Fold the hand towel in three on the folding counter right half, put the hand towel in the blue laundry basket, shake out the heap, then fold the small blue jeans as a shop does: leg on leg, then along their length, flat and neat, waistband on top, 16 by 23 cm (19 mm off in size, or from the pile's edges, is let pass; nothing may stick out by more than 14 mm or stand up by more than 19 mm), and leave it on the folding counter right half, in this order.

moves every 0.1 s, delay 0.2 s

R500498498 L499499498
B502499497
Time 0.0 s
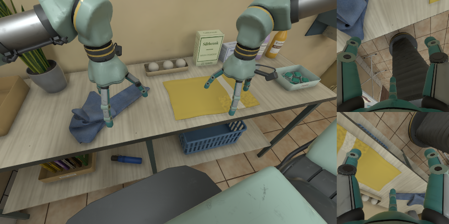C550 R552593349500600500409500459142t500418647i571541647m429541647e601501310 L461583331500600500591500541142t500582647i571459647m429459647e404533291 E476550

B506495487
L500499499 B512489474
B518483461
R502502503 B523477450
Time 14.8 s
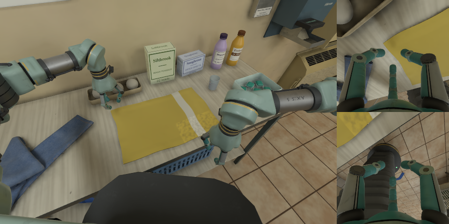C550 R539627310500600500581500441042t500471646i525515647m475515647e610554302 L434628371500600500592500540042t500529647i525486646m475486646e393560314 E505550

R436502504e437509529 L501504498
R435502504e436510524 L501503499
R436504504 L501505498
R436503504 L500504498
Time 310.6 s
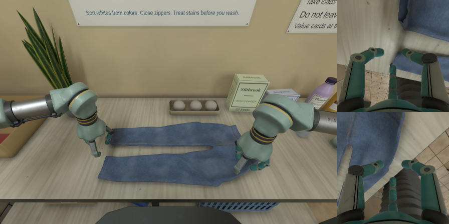C542 R563621317500600500517500401047t500469647i527515647m472516647e626560287 L431626338493600501570504571047t500531647i527484646m473484647e378559297 E500542

R495509498501497500500 L511501468501475496500
R495509498501497500500 L511502469501475497500
R495512498500496500500 L510507474500478498500
R495515498500496500500 L508512479500482498500
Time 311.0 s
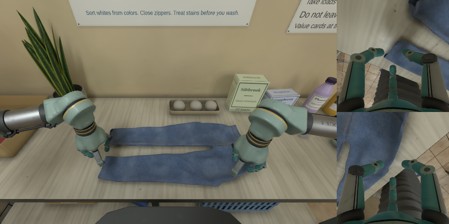C542 R561625317500600500520500402047t500469647i527515647m472516647e625562288 L435626328497600502548500587047t500531647i527484646m473484647e376563293 E500542

R494518498500496500500 L506517483499486498500
R494520498500496500500 L506519485499487498500
R493520498500496500500 L505520486499488499500
R494519497500496500500 L505519487499488499500
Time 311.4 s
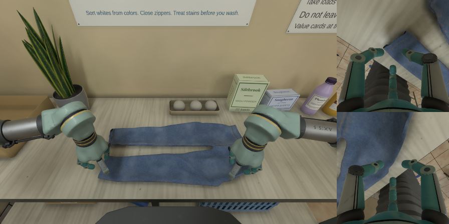C542 R560630317500600500524500403047t500469647i528515647m472516647e624565290 L438630321499600501528499596047t500531647i527484646m473484647e375567292 E500542

R496513498 L504513490
hold
L501501497500498500500
hold
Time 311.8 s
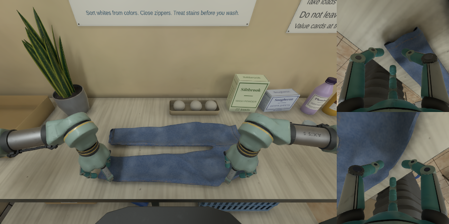C542 R558636316500600499529499404047t500469647i528515647m472516647e623568291 L439636317500600500516500599047t500531647i527484646m473484647e375572290 E500542

L500499499
hold
R500501498500501500500 L501502499
R501506498500503500500 L504506498
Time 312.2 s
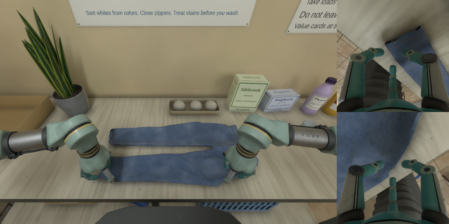C542 R558637316500600500529500404047t500469647i528515647m472516647e622569291 L440637317500600500514500599047t500531647i527484646m473484647e375573290 E500542

R501510497500504500500 L507510497
R502513497500506500500 L508512496
R501512497501505500500 L507512497
R501511498 L504511498
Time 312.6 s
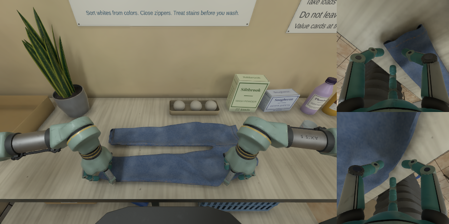C542 R558639316500600499526499403047t500469647i528515647m472516647e623570291 L441639317500600500514500599047t500531647i527484646m473484647e376574291 E500542

R500509498 L502510499
R500509498 L501509498
R500507499 L500507498
L500504499
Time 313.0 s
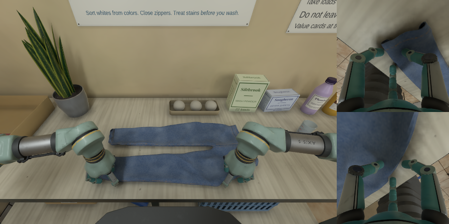C542 R558643315500600500523500403047t500469647i528515647m472516647e623572290 L442643316500600500514500599047t500531647i527484646m473484647e377577292 E500542

hold
hold
Lt500501500
R500500499499500500500t500504500i495498500m505497500 L500501499t500496500i496502500m504502500
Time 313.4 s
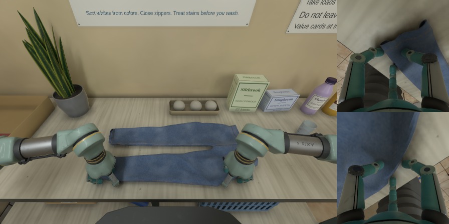C542 R558644316500600501523501403047t500469646i528515647m472516647e623573290 L442644317500600501514499599046t500531646i527484646m473484647e377578292 E500542

R499500500 L500501500
R499500501t500504500i495498500 L500501501i496502500m505503500
R499501501t500504500i495497500m505497500 L500501501t500496500i496502500m505503500
R499500501t500504500i495497500m505497500 L500501501t500496500i496502500m505503500
R499500502t500504500 L500501501i496502500m505503500
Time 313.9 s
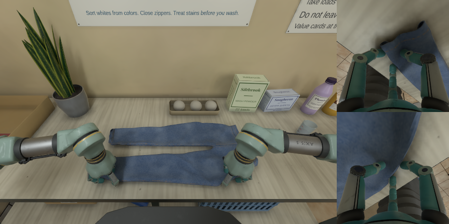C542 R558644316500600501523501403038t500473646i523513647m477513647e622573290 L442644317500600501514499599038t500527646i524486647m477487647e377578292 E500542

R499500502t500504501i495497500m505497500 L500501502t500496501i496503500m505503500
R499501502t500504501i495497500m505497500 L500501502i496503500m505503500
R499501502t500504501i495497500m505497500 L500501502t500497501i496503500m505503500
R499501502t500505500i495497500m506497500 L500501501t500496500i496502500m505503500
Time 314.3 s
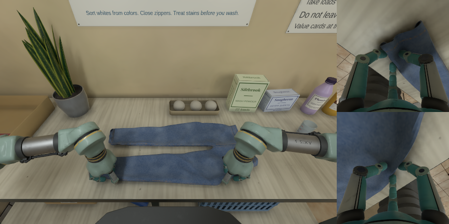C542 R558644317500600501523500403027t500477647i518510647m481511647e622573291 L443644318500600501514499599028t500523646i519489647m482490647e378578292 E500542

Rt500505500i495497500m506497499 L500501501t500496500i495502500m505503500
R500501502t500505500i495497500m506496499 L500501502t500496500i495502500m505503499
R500501502t500505500i495497499m506496499 L500501502t500496501i495503500m506503500
R500501502t500505500i494497499m506496499 L500501502t500496501i495503500m505503500
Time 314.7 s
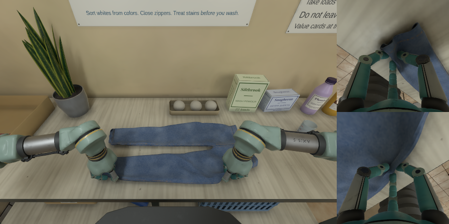C542 R557644318500600501523501403016t500483647i513507647m486508647e621573291 L443644319500600501514499599018t500518646i515491647m487493647e378577293 E500542

R500501502t500503500i494497499m506496499 L500501501t500496501i495503500m505503500
R500501502t500499500i495497500m507496499 L500502501t500495500i495503499m506504499
Ri495496500m507495499 L500502501t500495500i495504499m507504499
Rt500499500i495496499m508494498 Lt500500499i494504499m507505498
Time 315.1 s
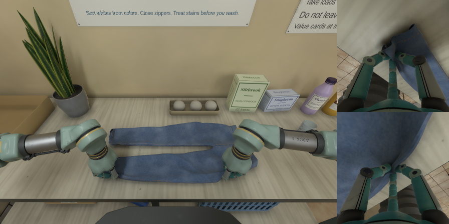C542 R557644320500600500523500403008t500486647i508505647m489507648e621573292 L443644320500600501514499599008t500514647i510494647m491495648e379577293 E500542

R500502501i494496499m508494498 Lt500501499m503503498
Ri496497498m505496497 Lt500496498i494503497m507505496
Rt500511495i485492490m517489489 Lt500483492i481511486m521513485
Rt500523487i472484476m530482475 Lt500473484i470517473m532519471
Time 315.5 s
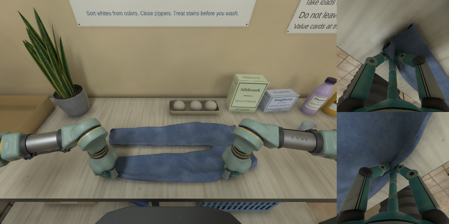C542 R557643320500600500523500403005t500484647i506503648m492506649e621573293 L443644321500600500514500599004t500514647i508496648m493495648e379577294 E500542

Rt500531479i463479462m539477461 Lt500469479i467521466m536523463
Rt500530480
Rt500529481i464481465m535478464
hold
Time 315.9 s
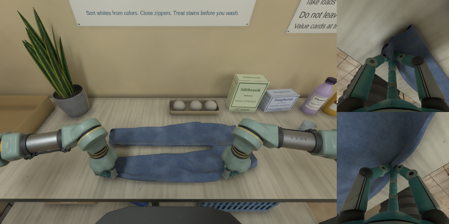C542 R557644320500600500523500403000t500487646i504501646m497504647e620573292 L443644321500600500514500599000t500511646i505495646m496495647e379577294 E500542

hold
Ri464481464 Lm535522464
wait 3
R500497499 L499498500
R500493500 L500495501
R500490500 L500491501
R500487501 L501489502
R500487501 L501487501
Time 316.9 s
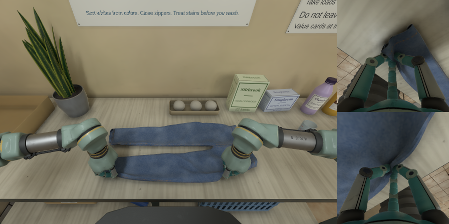C542 R557643320500600500523500403000t500487646i505500647m497504647e620573292 L443643321500600500514500599000t500511646i505495646m496496647e379577294 E500542

R500487500 L501487502
R499487501500501500500 L501487502
R499487503 L501488504
R499487504500502500500 L500488505500499500500
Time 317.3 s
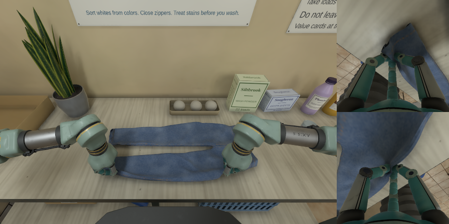C542 R557640321500600500523500403000t500486646i505499647m497504647e621571293 L443640322500600500514500599000t500511646i505495646m496496647e379575294 E500542

R499486505500502500500 L500488506
R499487505 L500489506
R499486505500502500500 L500488505500499500500
R499484508500503500500 L500487508500498500500
